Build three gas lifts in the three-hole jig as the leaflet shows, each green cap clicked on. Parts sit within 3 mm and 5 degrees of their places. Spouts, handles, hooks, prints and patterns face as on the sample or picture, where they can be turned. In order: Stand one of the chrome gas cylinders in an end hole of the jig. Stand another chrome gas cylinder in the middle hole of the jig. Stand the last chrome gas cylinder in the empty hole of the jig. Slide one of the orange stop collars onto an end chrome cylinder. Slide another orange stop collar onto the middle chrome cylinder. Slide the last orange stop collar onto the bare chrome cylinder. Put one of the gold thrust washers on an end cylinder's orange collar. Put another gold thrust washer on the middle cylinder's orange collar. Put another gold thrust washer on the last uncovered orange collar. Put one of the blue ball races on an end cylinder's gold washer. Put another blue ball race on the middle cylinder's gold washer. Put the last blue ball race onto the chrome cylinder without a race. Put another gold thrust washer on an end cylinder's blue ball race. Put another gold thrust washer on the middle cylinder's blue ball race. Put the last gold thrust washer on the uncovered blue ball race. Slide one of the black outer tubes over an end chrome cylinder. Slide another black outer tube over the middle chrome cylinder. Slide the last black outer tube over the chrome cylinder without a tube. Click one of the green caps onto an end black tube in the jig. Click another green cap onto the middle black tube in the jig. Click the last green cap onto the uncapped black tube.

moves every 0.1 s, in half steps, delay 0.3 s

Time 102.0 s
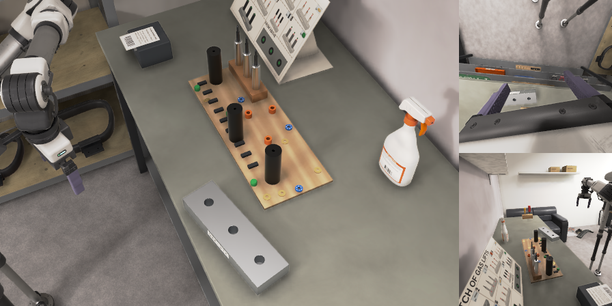C551 R404717419500600499431501573110e392679507

hold
B504500496
B515501485
B530502471
B544502458
B554502449
B559502443
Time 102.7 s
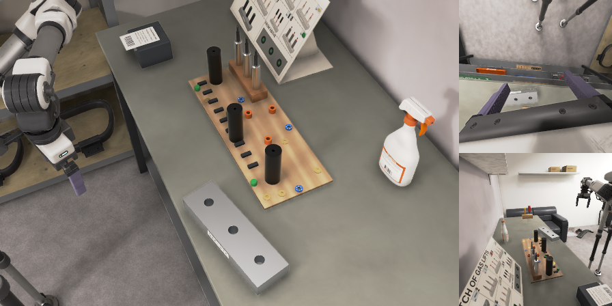C551 R408717418501600499435501576110e400679507

B560502441
B557502443
B551502450
B540502461
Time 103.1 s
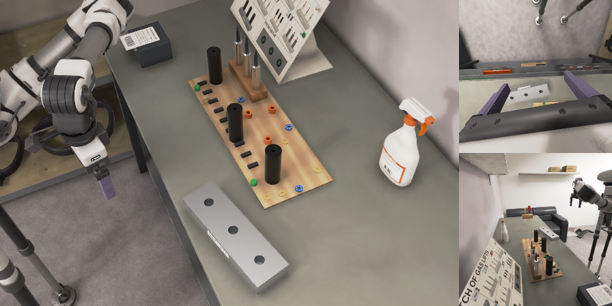C551 R424717417500600499446501584110e424679506

B526502474
B511501489
hold
hold
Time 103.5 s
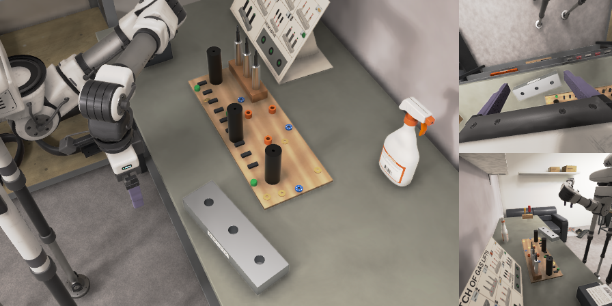C551 R440717412500600499459501591110e456679499

hold
hold
hold
hold
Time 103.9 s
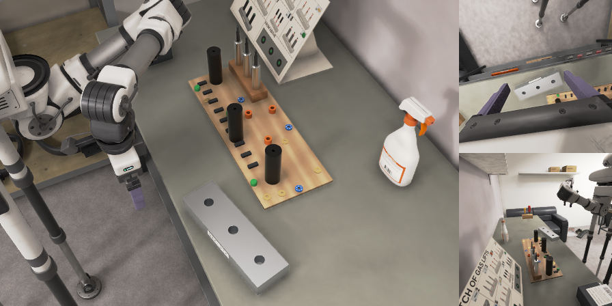C551 R440717412500600499459501591110e456679499

R506490511500500500460
R518480525502500500460
R533482548502496500460
R548490569500494500460e462510570
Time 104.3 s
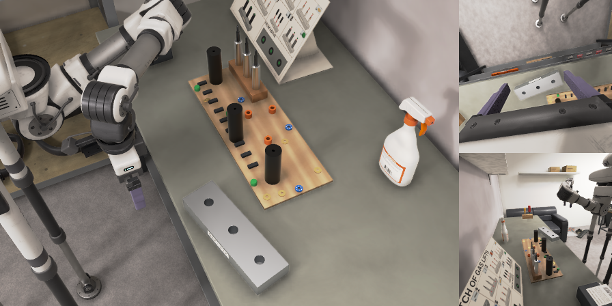C551 R440716412500600499459501591110e456680500

R557498584500490500460e445506586
R558504590500486500461e440510583
R556508590500484500500e431502578
R556512590502484500500e433504570
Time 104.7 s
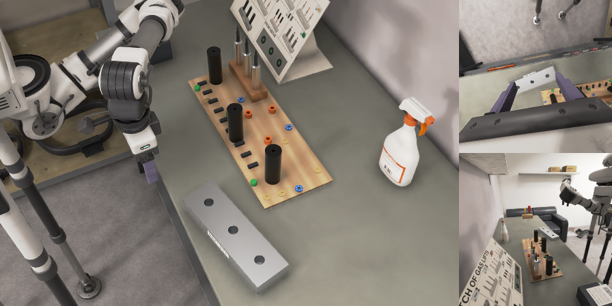C551 R450714426500600500455500589065e449681513

R555514592502484500500e431500560
R555516592500484500500e432502554
R553514593500484500500e442510545
R551516591500486500500e443504539
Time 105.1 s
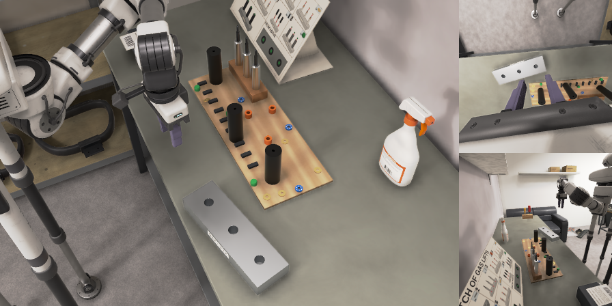C551 R462716446500600500445500583040e434683528

R551518593502484500500e443494531
R549518596502484500500e451502527
R547518594500484500500
R547518594500484498500
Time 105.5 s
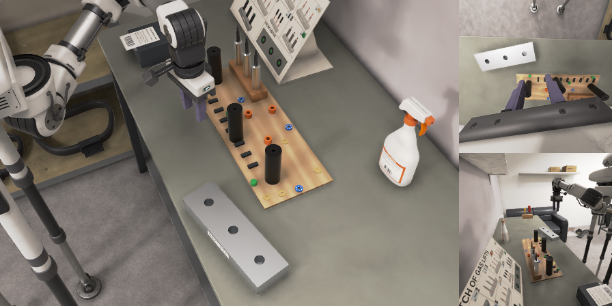C551 R473720466500600500435500576040e421683537

R547518594502484498500e468502515
R546518597502484500500e469482507
R544518597502484500500e475492507
R542520597500484500500e486510509
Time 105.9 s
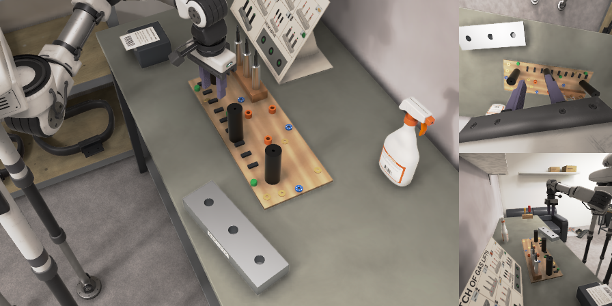C551 R483724486500600499427500568040e414686541

R542520597500486500500
R540522598502486498500
R540522598502484498500
R538524598502484500500
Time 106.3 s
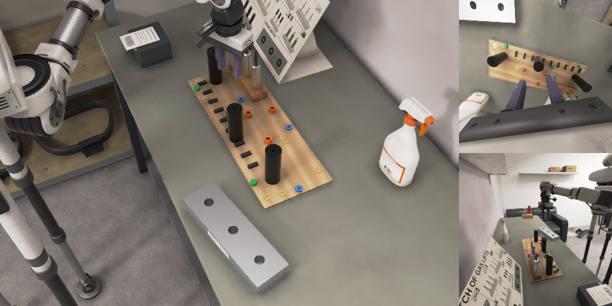C551 R492728508499600499419500559040e411687543

R537528596500486500500
R535532595500486500500
R532534591502490498500
R528538582502494498500
